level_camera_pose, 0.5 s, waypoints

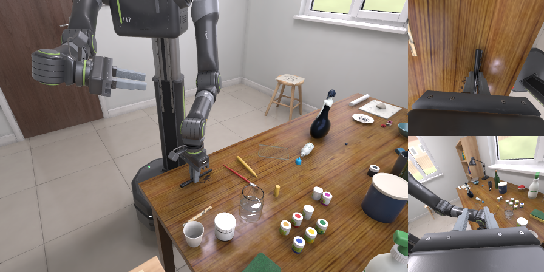R -166 229 623, 92 26 28, 23 21 -95, 36. L -34 612 670, 1 100 0, -63 0 77, 9. Camera 626, 0 54 84, 100 0 0
R458557406592526528523521405036 L492653418501600500437500577009

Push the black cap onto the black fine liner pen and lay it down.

L492653418500600500437501577036
